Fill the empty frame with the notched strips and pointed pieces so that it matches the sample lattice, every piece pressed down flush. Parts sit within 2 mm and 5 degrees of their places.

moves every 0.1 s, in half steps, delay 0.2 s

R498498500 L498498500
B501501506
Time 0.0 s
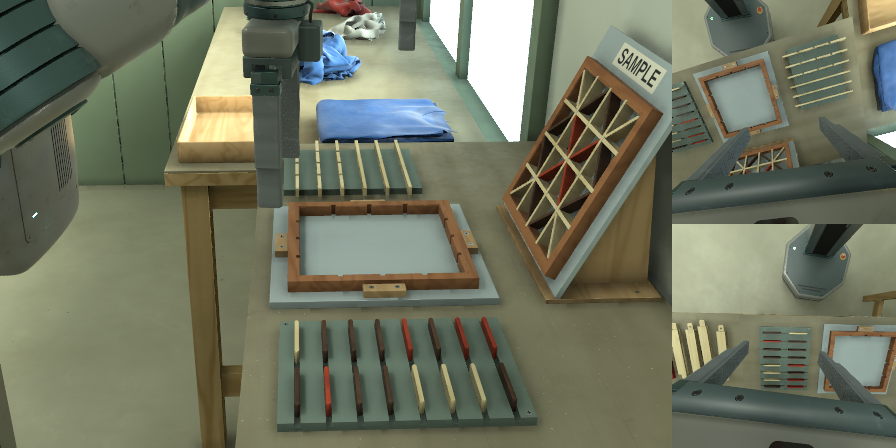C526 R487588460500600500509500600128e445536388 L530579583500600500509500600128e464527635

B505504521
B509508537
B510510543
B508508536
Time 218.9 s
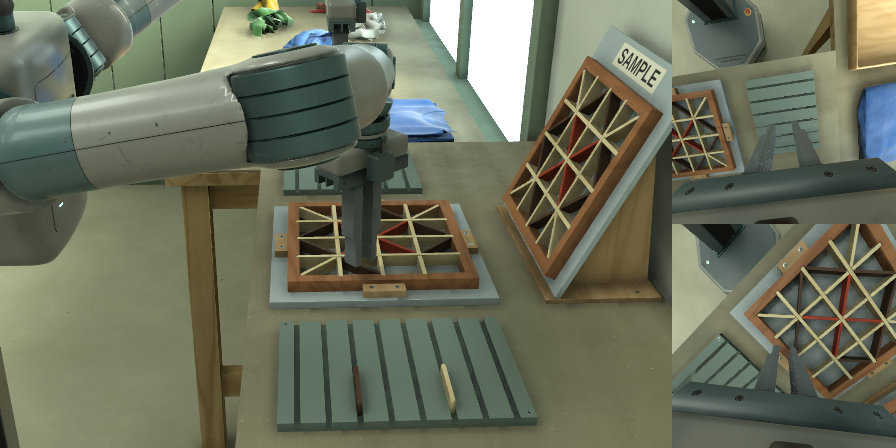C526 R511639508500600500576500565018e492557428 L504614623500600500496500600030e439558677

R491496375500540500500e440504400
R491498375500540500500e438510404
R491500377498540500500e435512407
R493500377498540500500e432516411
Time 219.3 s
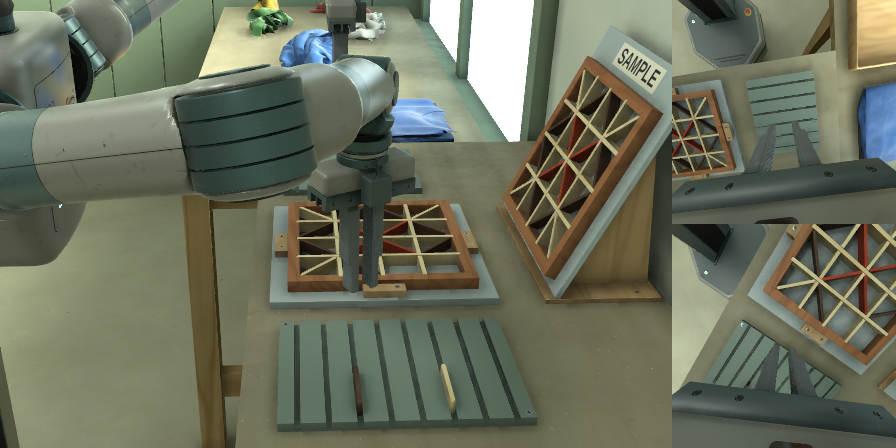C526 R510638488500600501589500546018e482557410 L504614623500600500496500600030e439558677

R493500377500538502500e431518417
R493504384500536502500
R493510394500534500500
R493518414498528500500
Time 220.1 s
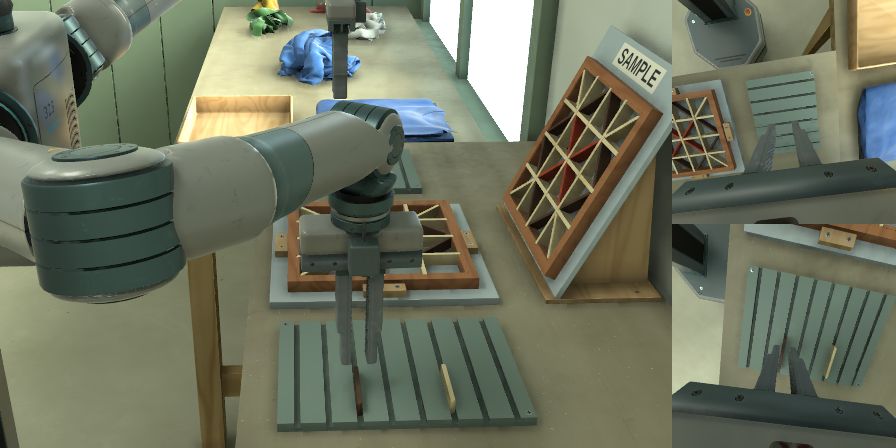C526 R508642451500600500600500506018e459565382 L504614623500600500496500600030e439558677

R497510493500502500500
hold
hold
hold
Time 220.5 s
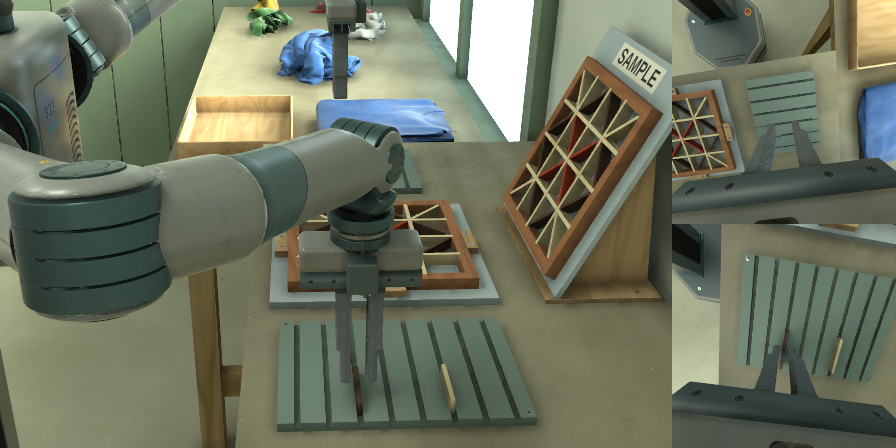C526 R508645449500600500600500504018e458566381 L505614623500600500496500600030e439558677

R498510500
R498520500
R498526500
R498524500
R498514502
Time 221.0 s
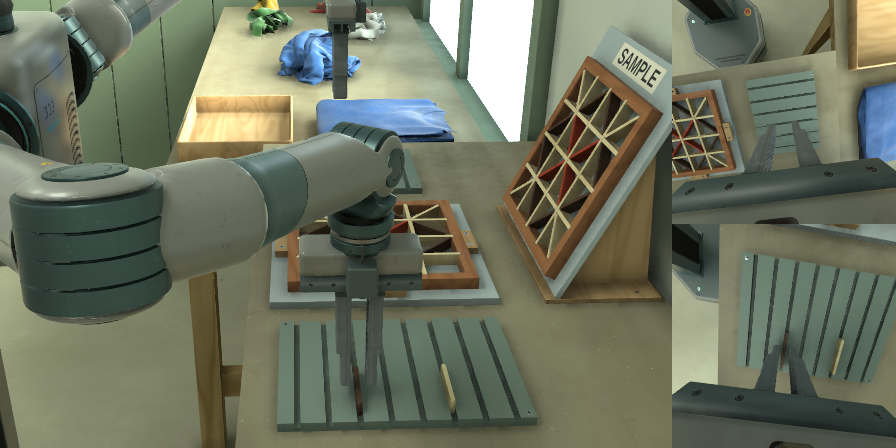C526 R508646449500600500600500504018e458567381 L504614623500600500496500600030e439558677

R498506502
hold
R498500500500500500482
hold
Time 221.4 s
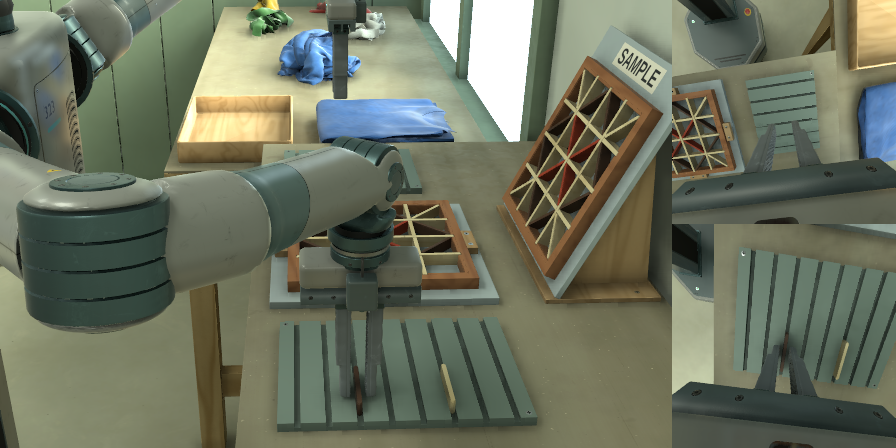C526 R508649449500600500600500504018e458568381 L505614623500600500496500600030e439558677

R498498500
hold
R498496500
R498478500e499482504
R500458502e501478506
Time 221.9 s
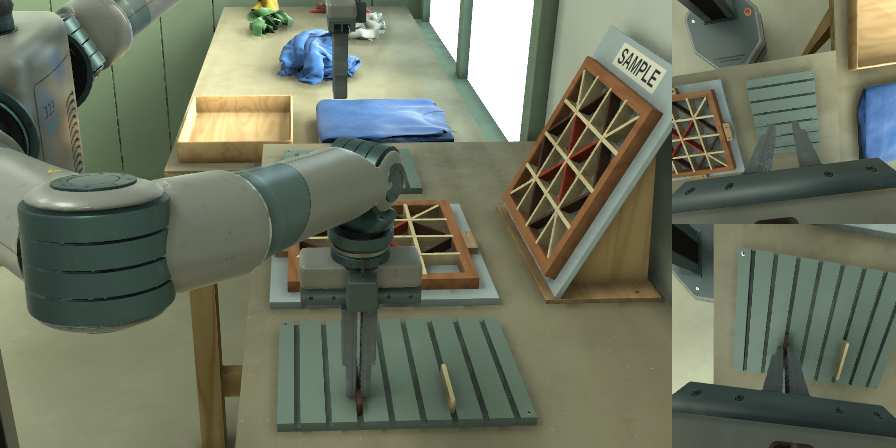C526 R508650449500600500600500504005e459568381 L505614623500600500496500600030e439558677

R503448515500504500500e509472514
R505452532500510500500
R514462556500518500500
R519472578500526500500
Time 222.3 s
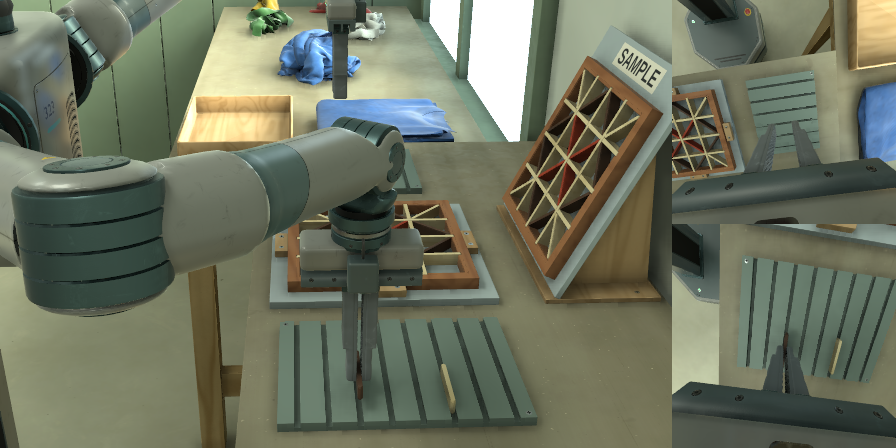C526 R509643450500600500600500503005e458565382 L504614623500600500496500600030e439558677

R525482600500532500500
R527488615500536500500e580470590
R530492622500538500500e582470600
R528496623500538498500e577472605
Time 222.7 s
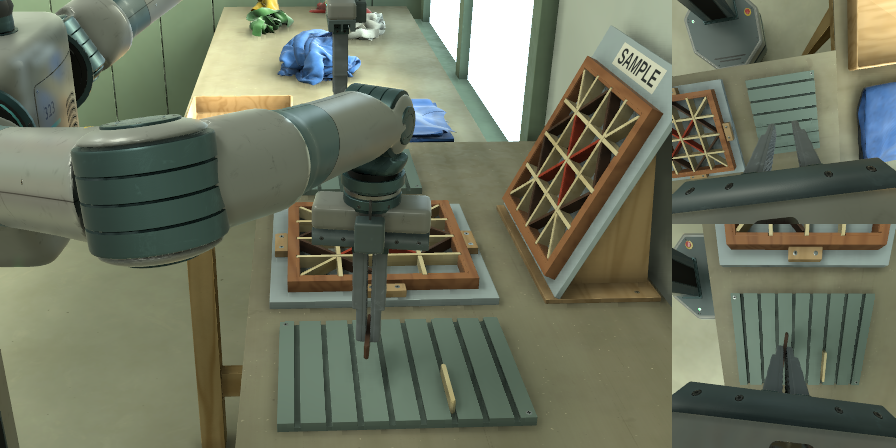C526 R512639464500600500599500487005e467560390 L505614623500600500496500600030e439558677

R528498623500540498500e570480606
R530498624502540498500e566486609
R530498624502540498500e561488612
R530498622502538498500
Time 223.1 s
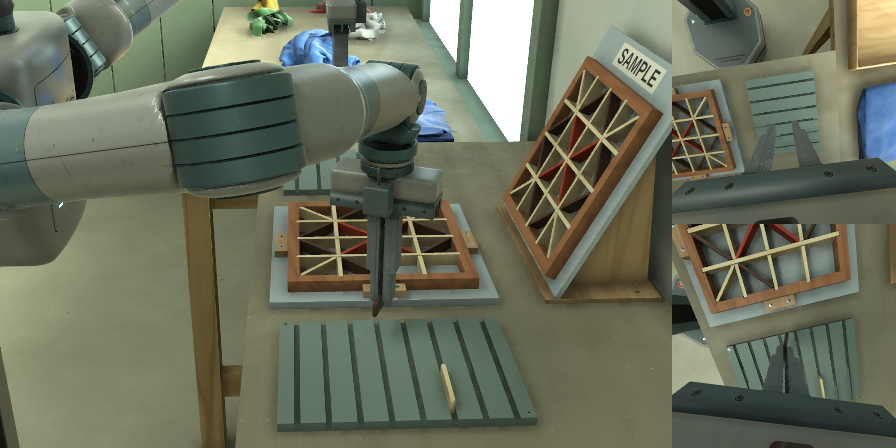C526 R518638488499600499592500461005e483555413 L504614623500600500496500600030e439558677

R527502615500536498500
R524506604500532498500
R520510584500528498500
R516512565502522498500
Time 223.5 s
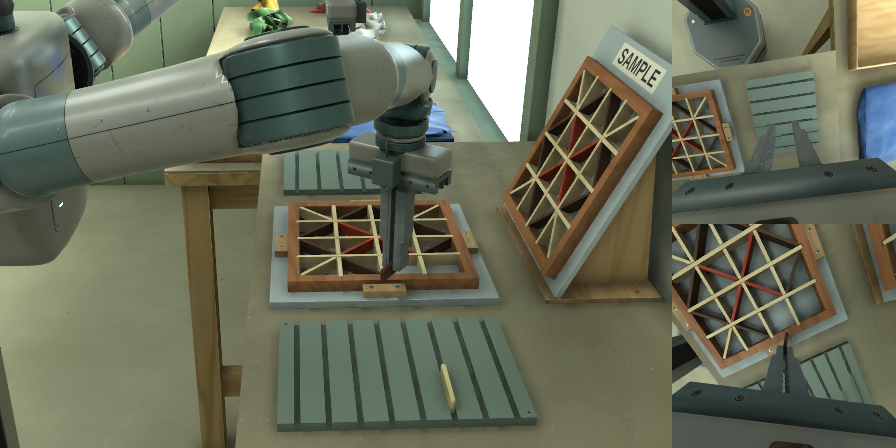C526 R523639507499600500583500444005e490553428 L505614623500600500496500600030e439558677

R511514543502514498500
R506512528502508500500
R503510513500504500500
hold
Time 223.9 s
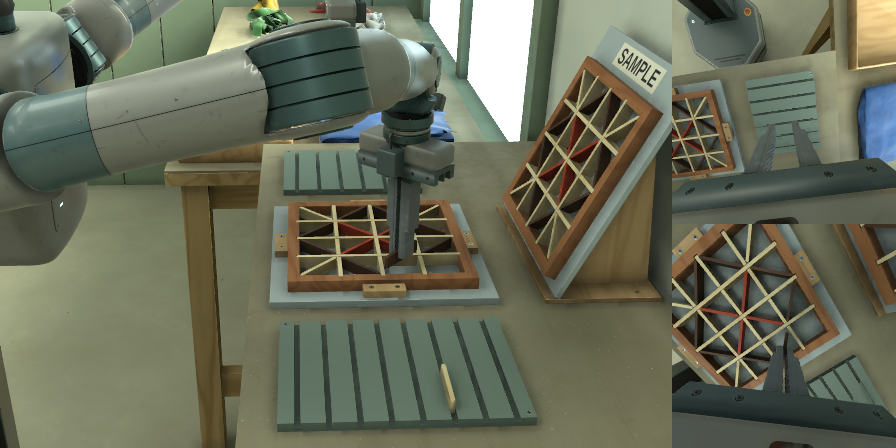C526 R526641518500600500575500434005e495555441 L504614623500600500496500600030e439558677

hold
hold
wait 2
R497498495
hold
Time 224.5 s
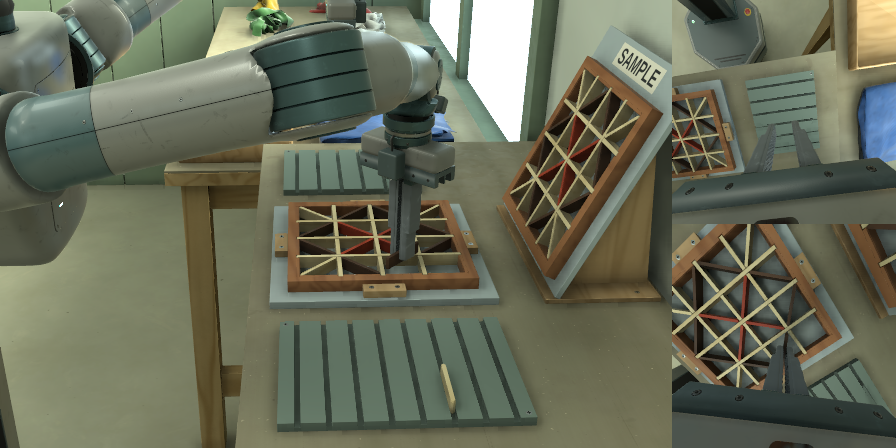C526 R526642519500600500574500433005e495555442 L504614623500600500496500600030e439558677

hold
hold
R498498498
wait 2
R498502498
R498506498
R498512498
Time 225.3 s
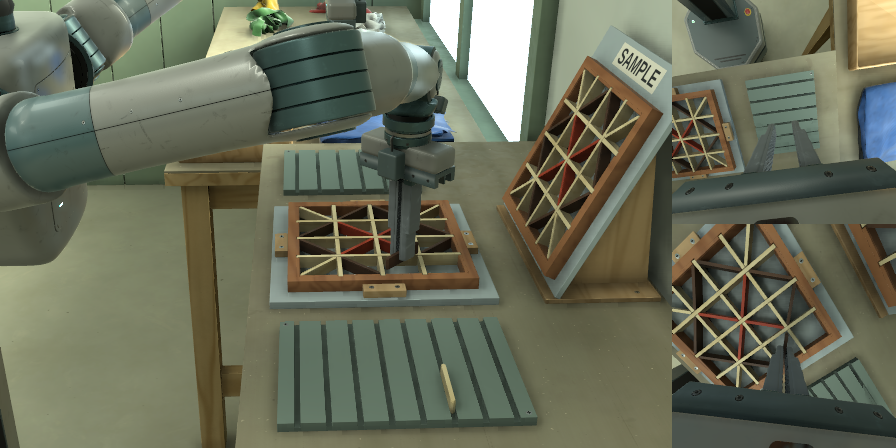C526 R526642519500600500574500433005e495555442 L504614623500600500496500600030e439558677

R498516500
hold
hold
hold
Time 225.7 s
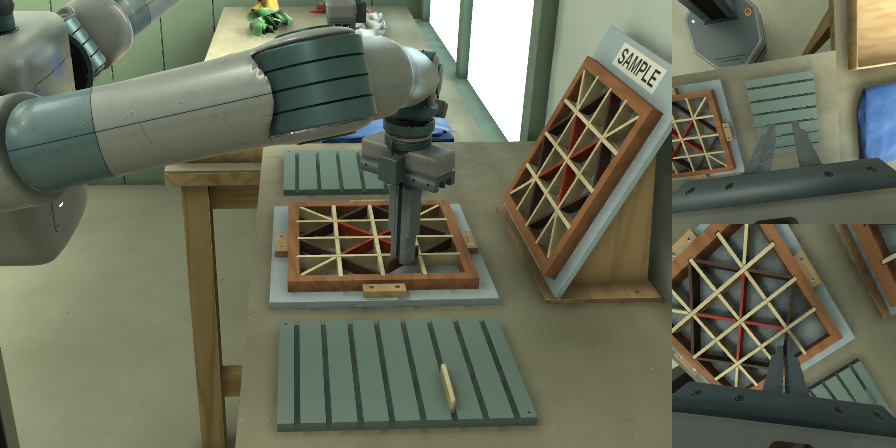C526 R526644519500600500574500433005e496556442 L504614623500600500496500600030e439558677

hold
R498516500
R498522500
R498530500e503512503
R498534498
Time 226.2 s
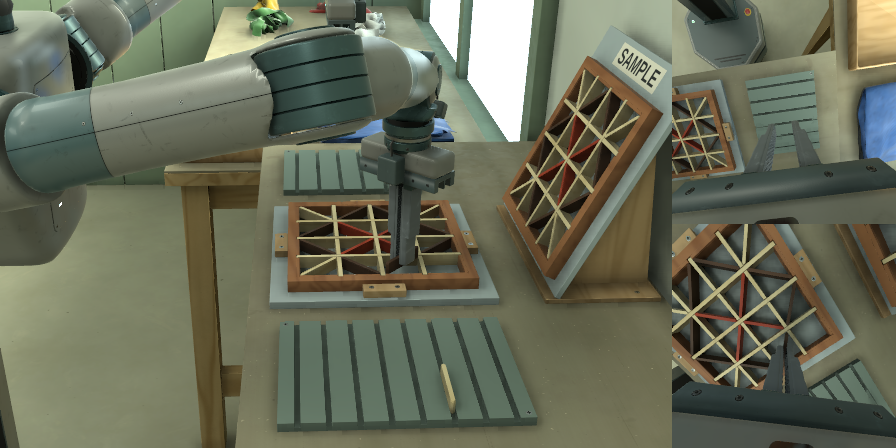C526 R526644519500600500574500433005e496556442 L504614623500600500496500600030e439558677

R499532496
R499528496
R499526496500500500500
R499522496
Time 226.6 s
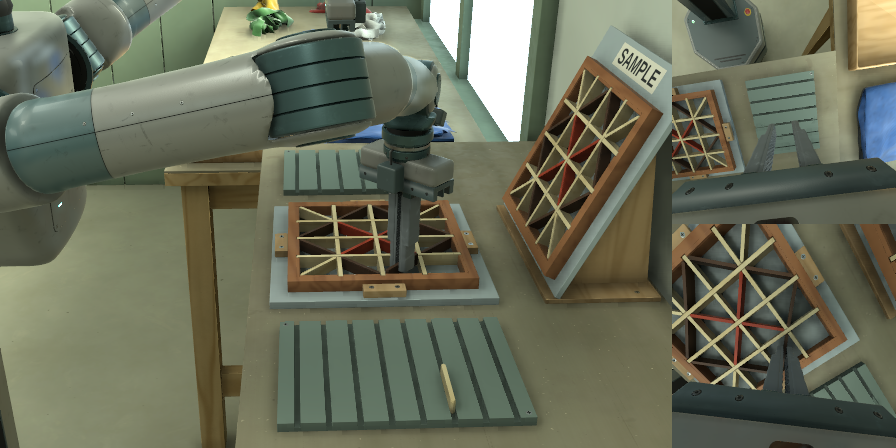C526 R526647519500600500574500433005e496557442 L504614623500600500496500600030e439558677

R499520496
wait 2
R499510496
R499502496500500500513
hold
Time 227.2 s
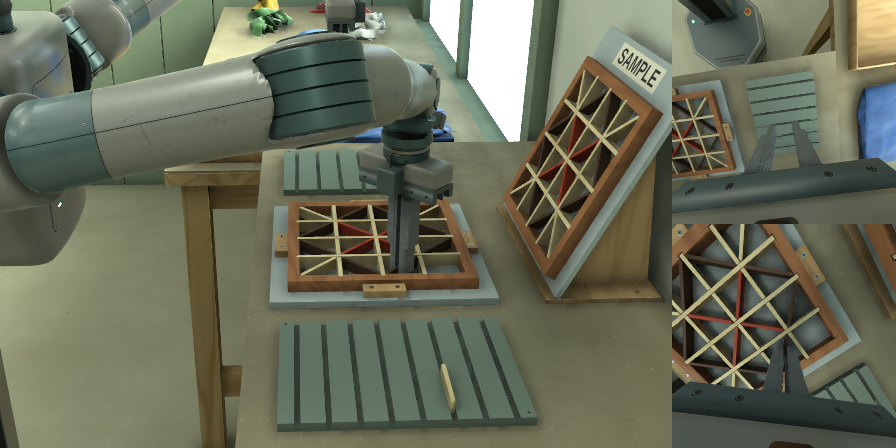C526 R526648519500600500574500433005e496558443 L504614623500600500496500600030e440558677

R498500498
hold
R496490499
R496478499
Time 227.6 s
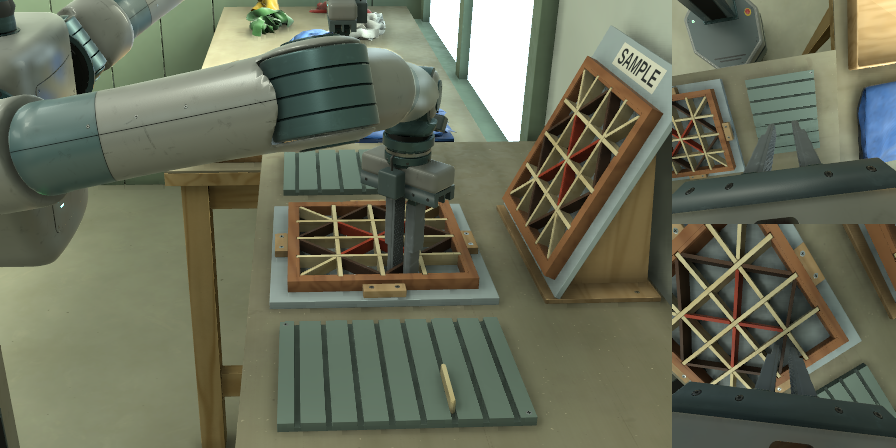C526 R526649519500600500574500433018e496558442 L505614623500600500496500600030e439558677

R499462496
R500454484500496500500
R502458466500490500500
R503466441500482500500
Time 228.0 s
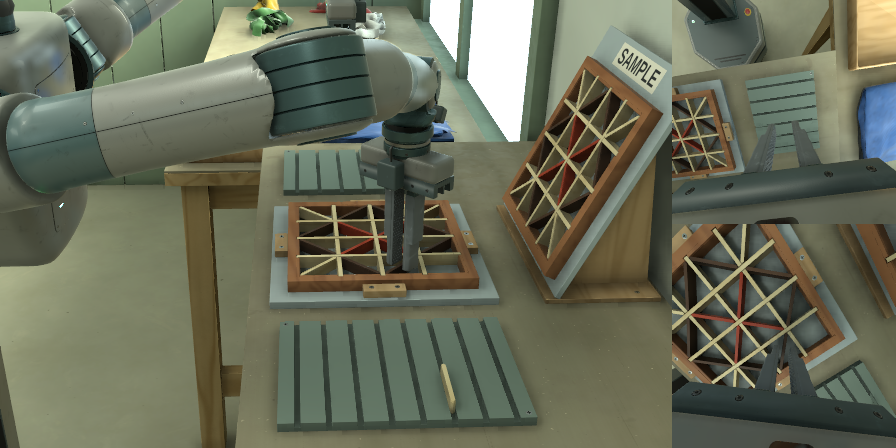C526 R526645519500600500574500433018e496556442 L505614623500600500496500600030e439558677

R506476419500474500500
R510484400500468500500
R511490386500464500500e468508413
R513494380500462502500
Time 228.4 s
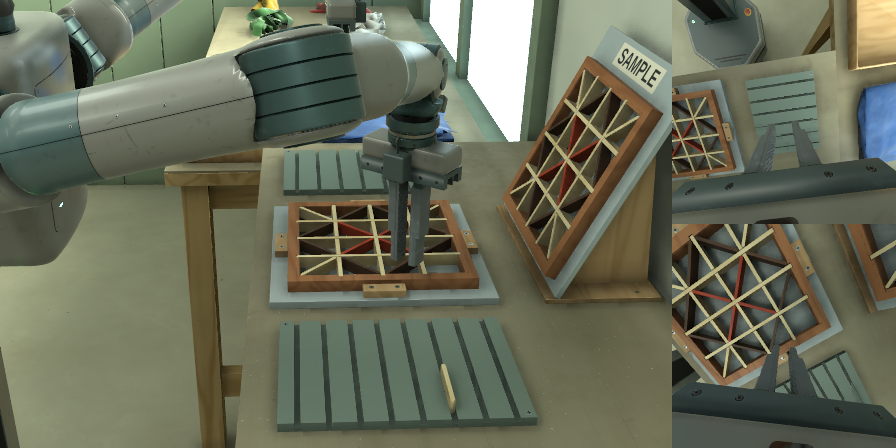C526 R528639506500600500583500444018e492555430 L504614623500600500496500600030e439558677

R511498377500462502500
R511498377500462500500
R512500376500460500500
R512498376500460500500
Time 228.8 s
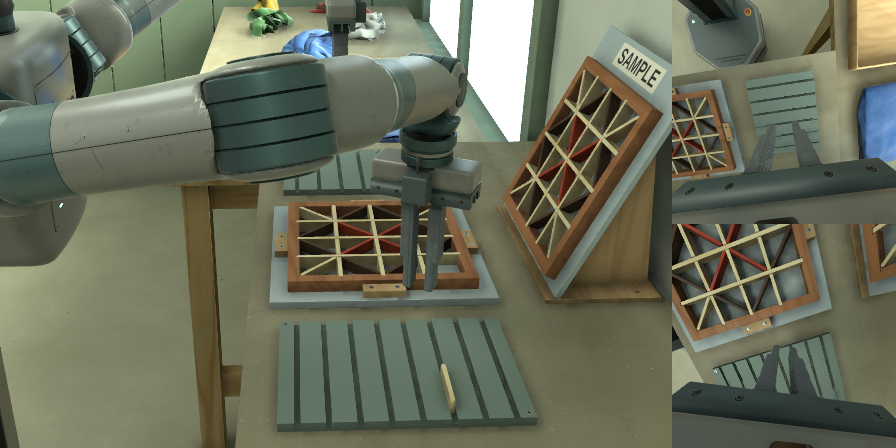C526 R530638486500600500593500464018e485557414 L504614623500600500496500600030e439558677

R513500378498462500500e456518431
R511504386498464500500e458516439
R511510396498466500500e464520449
R507518413500472500500e474522461
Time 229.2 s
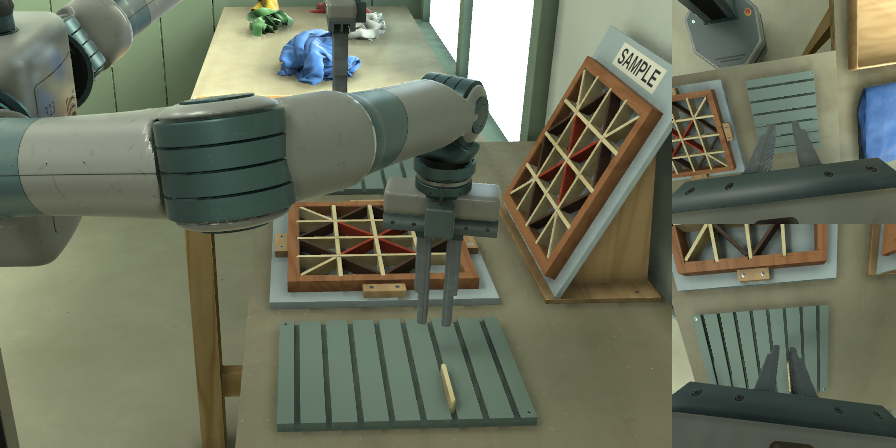C526 R532638467500600501599500484018e479560403 L504614623500600500496500600030e439558677

R505522431500478500500
R503524451500486500500
R501520469498490500500
R501514486
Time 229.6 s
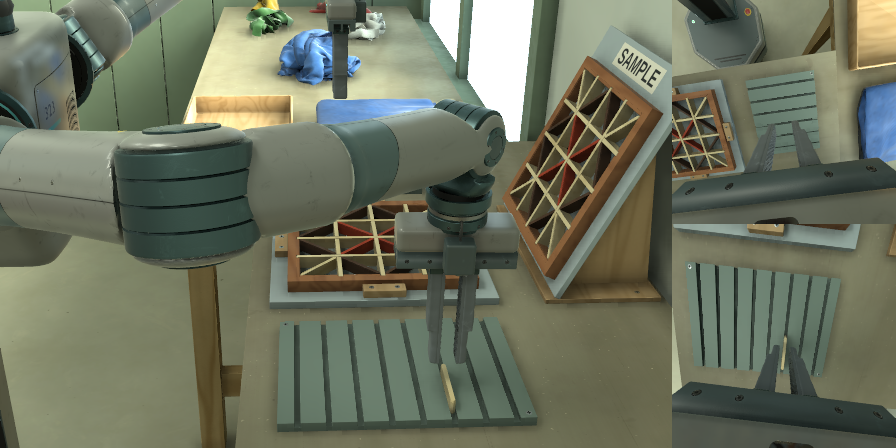C526 R534642452500600501600500501018e473563395 L504614623500600500496500600030e439558677

R499508496
hold
R498500500
hold
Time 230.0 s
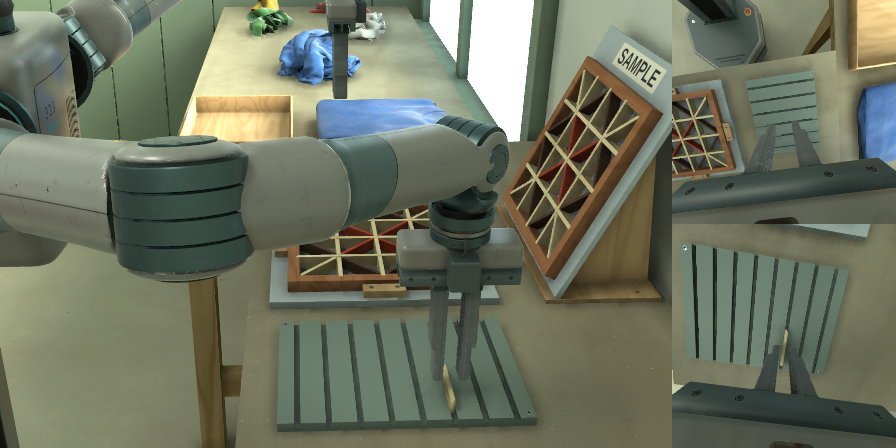C526 R535644450500600500600500504018e472565393 L505614623500600500496500600030e439558677

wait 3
R498500502
R497500503
hold
hold
R498498500
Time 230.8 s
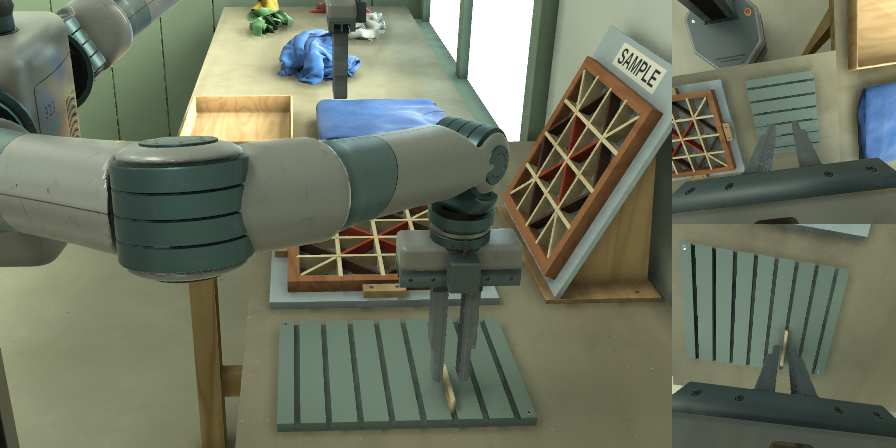C526 R535645450500600500600500504018e472565393 L504614623500600500496500600030e439558677

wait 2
R498510500
R498520500
R498526500
R498522500
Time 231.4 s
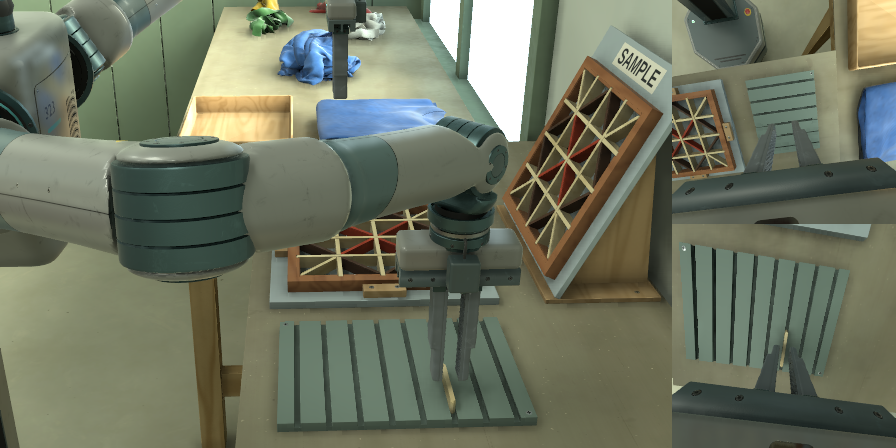C526 R535646450500600500600500504018e472566393 L504614623500600500496500600030e439558677

R498514498
hold
hold
R498498500502500500482
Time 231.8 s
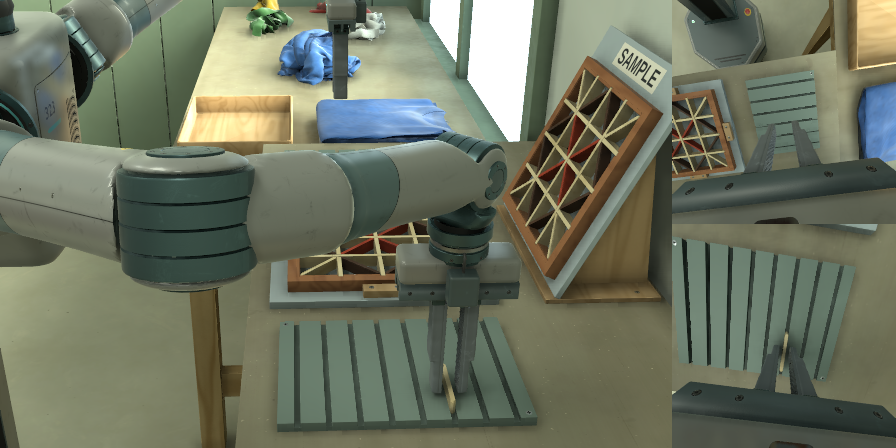C526 R535649450500600500600500504018e472568393 L505614623500600500496500600030e439558677

hold
hold
hold
R498496500
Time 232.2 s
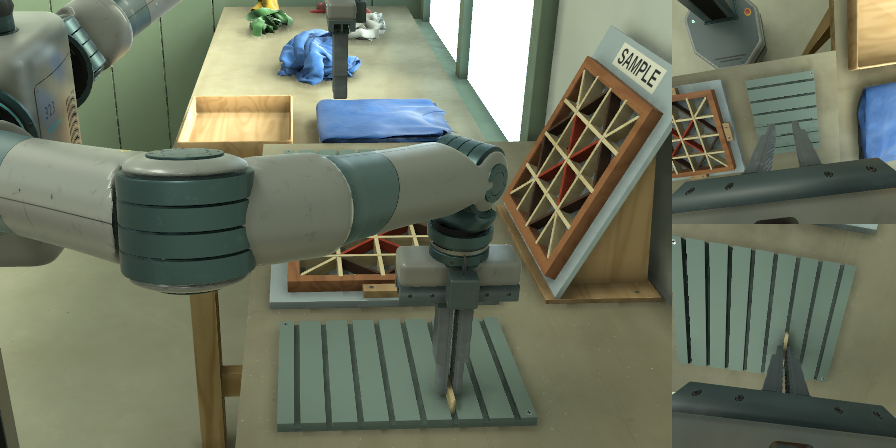C526 R535649450500600500600500504005e472568393 L504614623500600500496500600030e439558677

R498478500
R498460502
R499450514500496498500
R501452533500490500500
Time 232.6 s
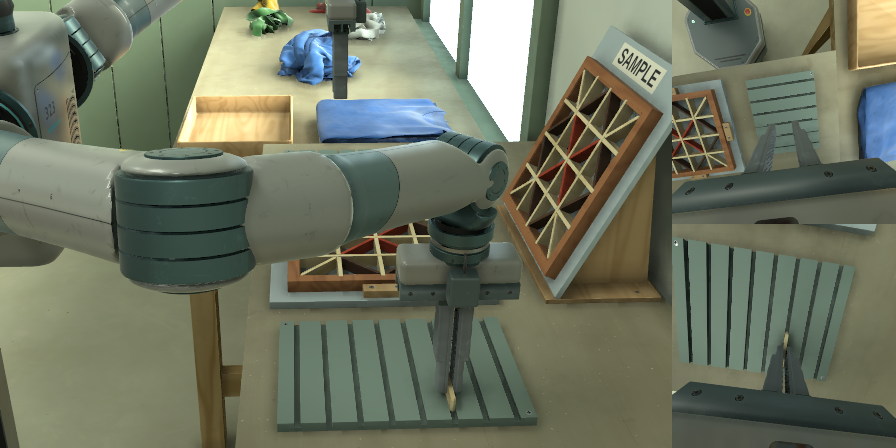C526 R535648450500600501600500504005e472568393 L505614623500600500496500600030e439558677

R503462558500482500500
R507472579498474500500e541478554
R509480598498468500500e550480569
R509486613500464500500e556488578
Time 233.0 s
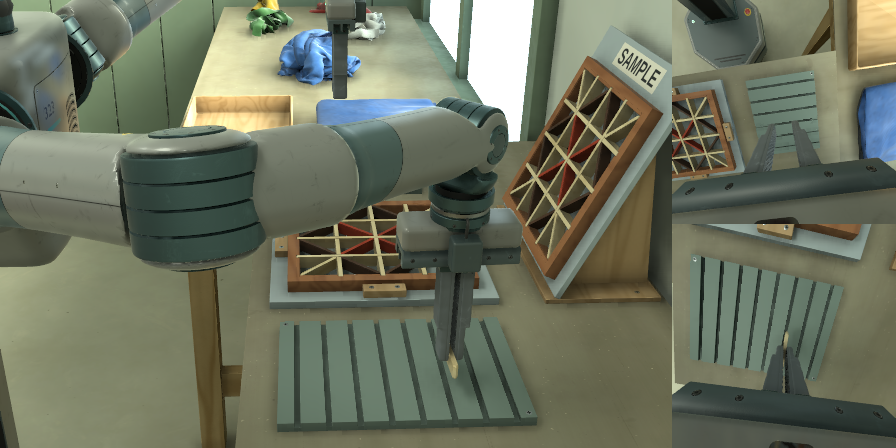C526 R535640456500600501599500511005e474564396 L504614623500600500496500600030e439558677

R510492619502462500500e557492585
R510496621502460500500
R510498621502460498500
R509500623500460498500
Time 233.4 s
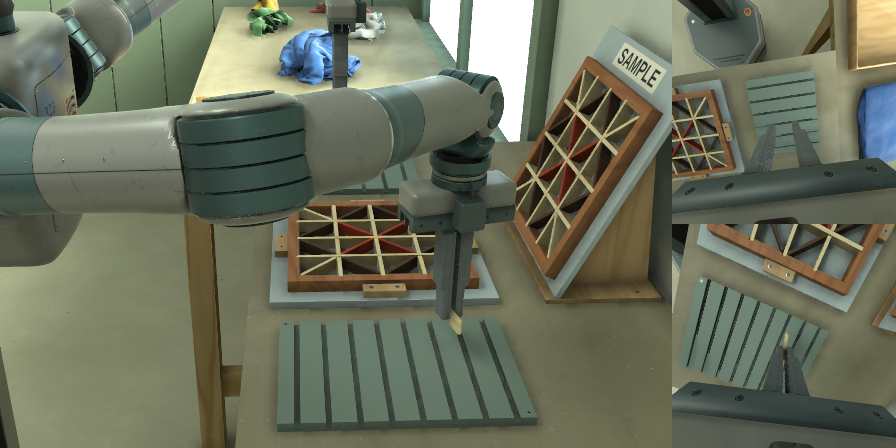C526 R537638476499600500595500532005e482561408 L505614623500600500496500600030e439558677

R509500623500460498500
R510500621500460500500
R509502615502462500500
R508506602502466500500e532508593
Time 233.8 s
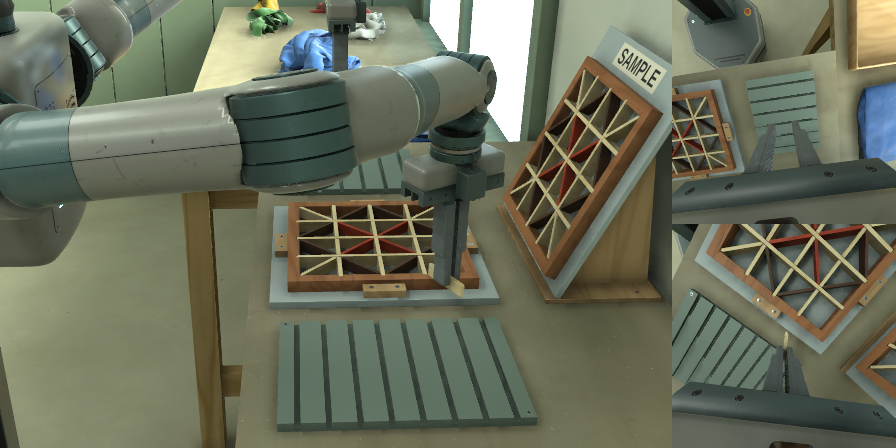C526 R539638500500600500583500556005e493562429 L505614623500600500496500600030e439558677

R505508585502472498500
R504512566500478498500
R502514544500486498500
R502512527500490500500
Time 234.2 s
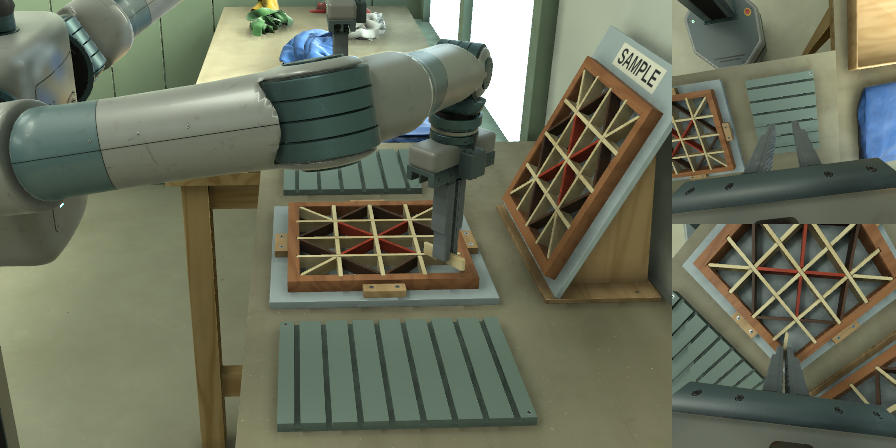C526 R541640516499600500571500570005e498563443 L505614623500600500496500600030e439558677

R501508513
hold
hold
hold
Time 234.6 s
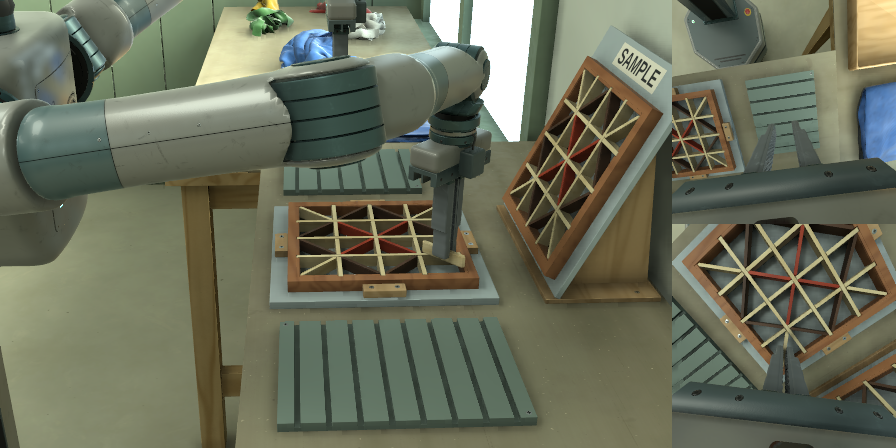C526 R541642520499600500568501573005e499564447 L505614623500600500496500600030e439558677

hold
hold
hold
R497498495
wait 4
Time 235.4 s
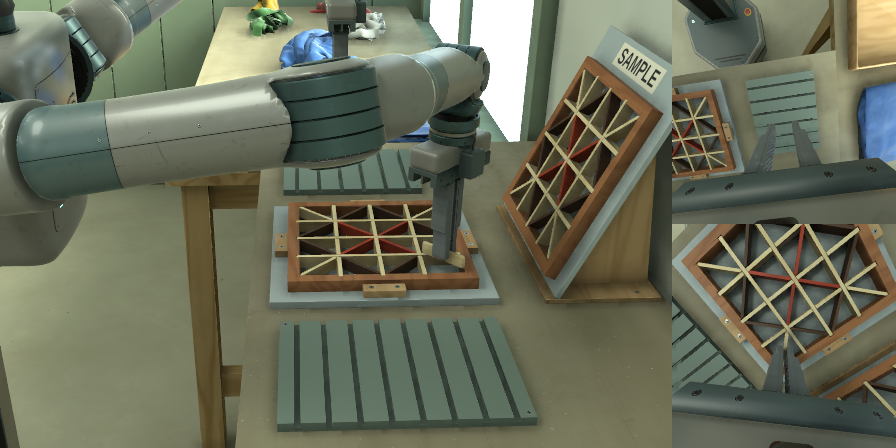C526 R541642520499600500568500573005e499564446 L504614623500600500496500600030e439558677

R498502498
R498506498
R498512498
R498516498
hold
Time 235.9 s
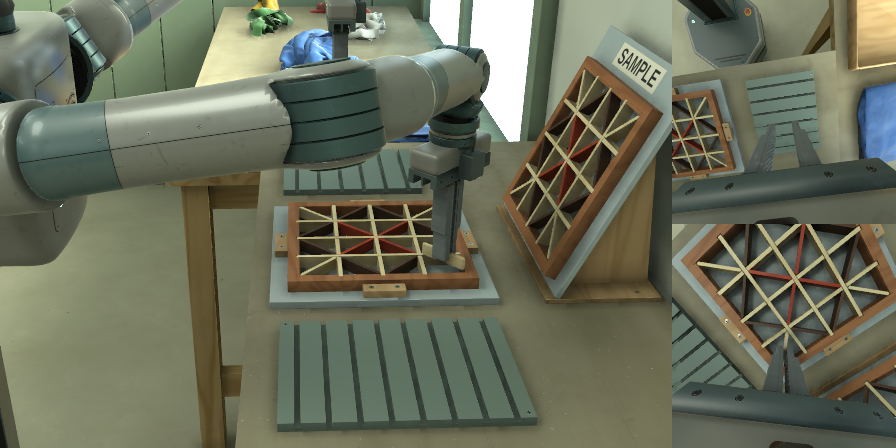C526 R541643519499600500568501573005e499564446 L504614623500600500496500600030e439558677

R498508500
hold
hold
hold
R497512497
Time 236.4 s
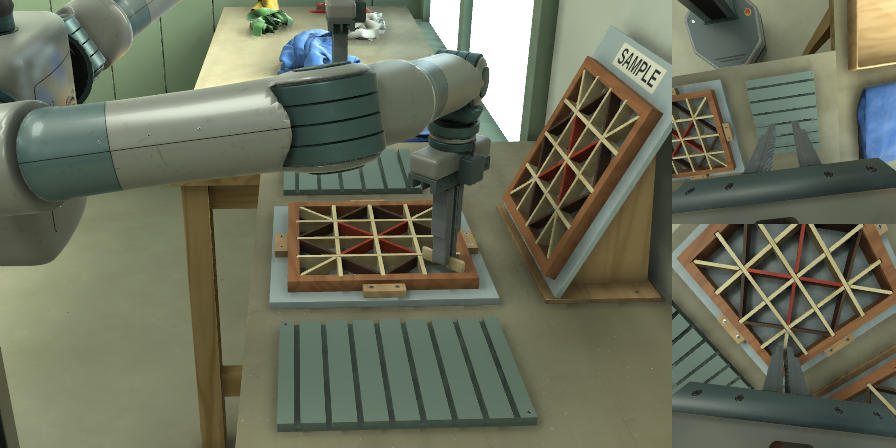C526 R541644519499600500568500573005e499565446 L504614623500600500496500600030e439558677

R497520497
R497526497
R498530498
R498530498500500500500
R498530498
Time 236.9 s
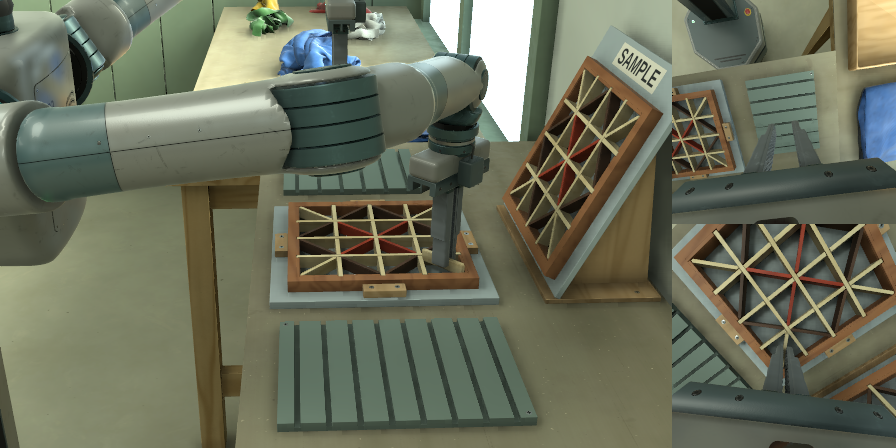C526 R541645520500600500568500573005e499566446 L504614623500600500496500600030e439558677

R497524497
R497522497
hold
hold
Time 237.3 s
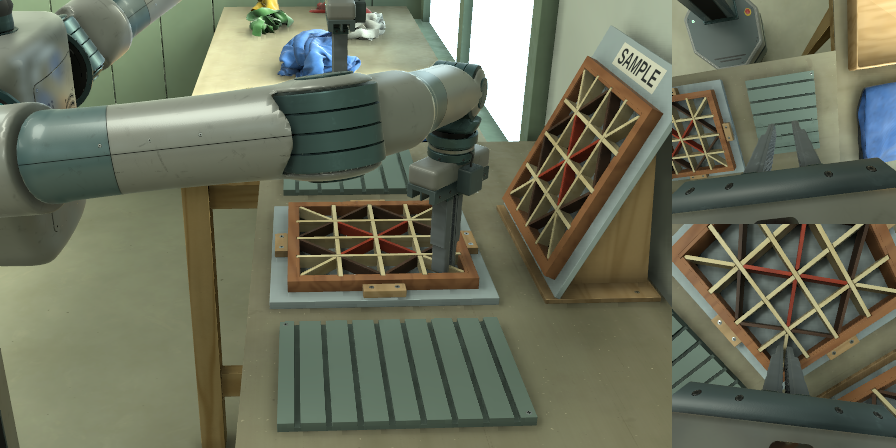C526 R541648520500600500568500573005e499568446 L504614623500600500496500600030e439558677

R497512497
R497506497500500500513
R497504497
hold
hold
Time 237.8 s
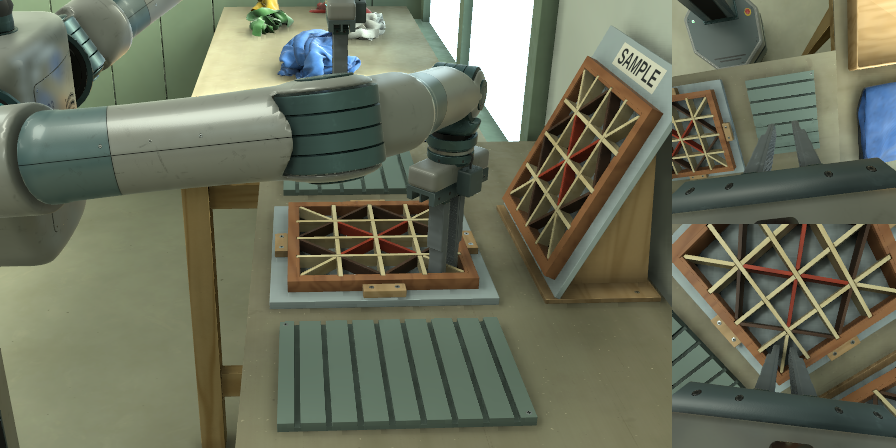C526 R541649520500600500568500573018e499568446 L505614623500600500496500600030e440558677

R497490497
R498476498
R497460497500500500512
R482448496
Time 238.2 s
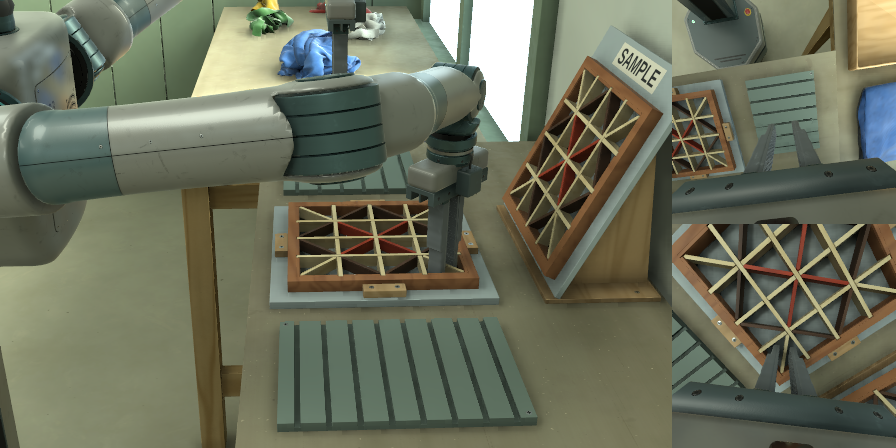C526 R541648519500600500568500573018e499567446 L504614623500600500496500600030e439558677

R464446494
R438448492
R414450491e481458467
R392452488e476452460
